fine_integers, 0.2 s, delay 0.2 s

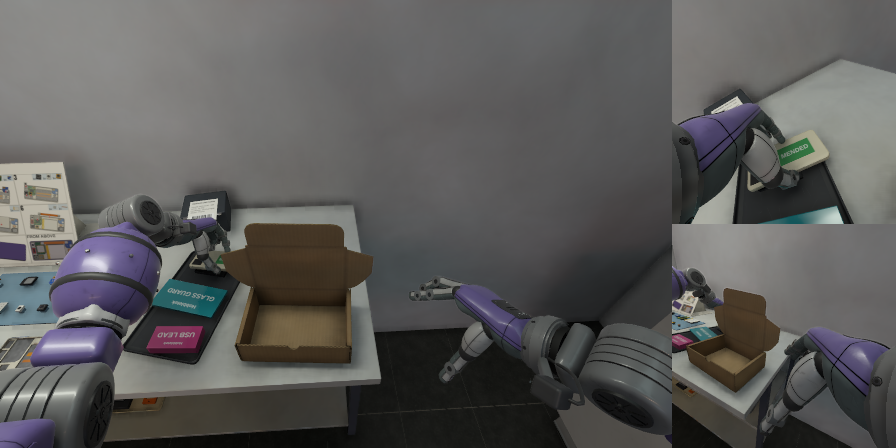R 439 -139 124, 13 50 -85, 94 20 26, 96, tips 15 -12 123, 21 106 124, 4 106 125, -13 107 122. L 672 258 31, -5 -25 -97, -100 8 4, 31, tips 16 -16 124, 15 -80 125, 6 -44 69, -10 -40 61. Base. Camera 190 0 549, 76 0 -65, 0 -100 0
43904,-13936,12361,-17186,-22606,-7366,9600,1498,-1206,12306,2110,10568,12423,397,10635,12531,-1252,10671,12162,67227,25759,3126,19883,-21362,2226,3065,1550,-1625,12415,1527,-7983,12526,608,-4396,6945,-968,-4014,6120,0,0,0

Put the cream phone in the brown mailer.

43891,-13918,12348,-17186,-22608,-7366,9600,1492,-1200,12307,2113,10562,12425,393,10631,12533,-1256,10666,12164,64116,27007,8176,20026,-21337,2313,1565,1650,-3325,12115,1727,-6183,12226,609,-4400,6459,-967,-4117,5735,-13,6,0
